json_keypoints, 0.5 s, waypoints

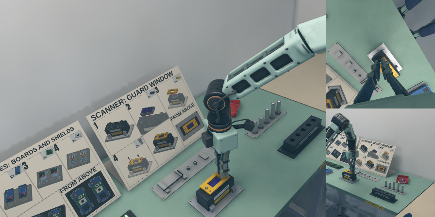R 477 38 98, 1 0 -100, -95 32 -1, 7. Camera 27 461 793, 71 -41 -57, -59 -79 -16
{"arm": {"points": [476.1, 38.3, 217.7, 489.5, 33.9, 97.8, 464.0, 42.6, 97.7]}}

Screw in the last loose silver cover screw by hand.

{"arm": {"points": [476.2, 38.4, 217.7, 496.7, 31.7, 97.9, 456.9, 44.8, 97.6]}}
